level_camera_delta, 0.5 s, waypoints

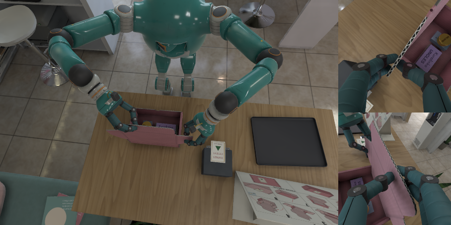R -159 618 195, 63 54 -56, -48 -30 -83, 0, tips 0 -8 144, 12 6 146, -12 7 146. L 36 738 173, -49 82 -30, -53 0 85, 0, tips 0 10 144, 12 -2 144, -12 -12 146. Base. Camera 891, -5 93 37, 100 5 0

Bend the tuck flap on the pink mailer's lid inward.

R501500512491493508500t500522487i500481491m500481491 L501500503498499501500t500478488i500513493m500520491 B500500500
